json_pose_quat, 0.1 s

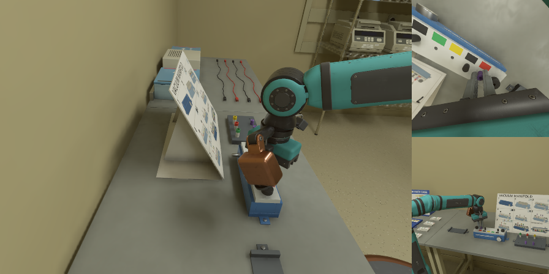R 467 -302 78, 0 0 -100, -53 85 0, 12. Base. Camera 745 104 468, -24 -82 -52, -97 25 6
{"arm": {"position": [0.467, -0.302, 0.078], "rotation": [0.001, -0.274, 0.962, 0.000], "gripper": 0.012}, "base": [0.000, 0.000, 0.000]}

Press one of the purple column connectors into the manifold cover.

{"arm": {"position": [0.467, -0.303, 0.078], "rotation": [-0.001, -0.274, 0.962, 0.002], "gripper": 0.000}}
